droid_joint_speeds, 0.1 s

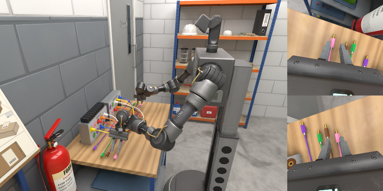R joints 32 23 -46 85 34 -108 90, 569 -342 52, 14 -47 -87, -99 -2 -15, 27. L joints 32 25 -50 87 40 -110 90, 556 342 51, 12 47 -88, 99 2 15, 27. Torso joints 835. Base. Camera 211 1126 771, 20 -90 -40, -98 -21 0

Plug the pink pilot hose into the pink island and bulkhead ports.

[0.02, -0.19, 0.21, -0.43, -0.16, 0.01, -0.31, 0.76, 0.03, -0.20, 0.19, -0.47, -0.11, -0.02, -0.23, 0.76, 0.000, 0.003, 0.000, 0.00]
